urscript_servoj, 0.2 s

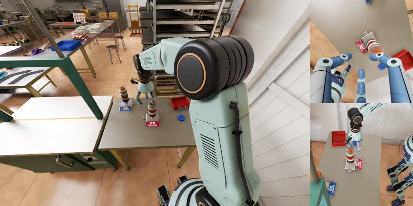R joints -8 20 87 -1 65 88, 505 68 255, -1 0 -100, 18 -98 0, 49, tips 0 -35 147, 27 16 147, -27 15 147. Torso joints 268. Base. Camera 48 182 718, 65 -24 -72, -35 -94 0
servoj([-0.1332, 0.3570, 1.5232, -0.0166, 1.1298, 1.5297])
rq_move(167)
set_thumb([0.000, -0.035, 0.147])
set_index([0.027, 0.016, 0.147])
set_middle([-0.027, 0.015, 0.147])
set_torso([0.268])
set_base([0.000, 0.000, 0.0000])

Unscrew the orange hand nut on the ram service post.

servoj([-0.0814, 0.3992, 1.4760, -0.0097, 1.1249, 1.9202])
rq_move(199)
set_thumb([0.000, -0.030, 0.146])
set_index([0.022, 0.013, 0.145])
set_middle([-0.022, 0.013, 0.145])
